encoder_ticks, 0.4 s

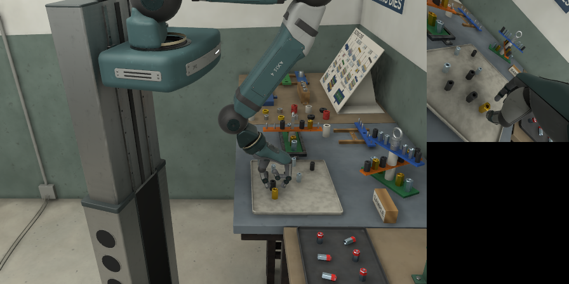R joints -21 83 134 -74 0, 311 112 57, 0 0 -100, 93 36 0, 15, tips 15 26 124, 15 68 125, 6 44 74. Torso joints 932. Base. Camera 507 -787 662, -34 82 -46, 93 36 -4
1810,2987,3573,1210,2047,15,15,26,124,15,68,125,6,44,74,932,0,0,2048

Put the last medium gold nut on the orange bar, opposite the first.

1798,3023,3536,1210,2045,14,15,26,124,16,68,125,6,44,74,932,0,0,2048
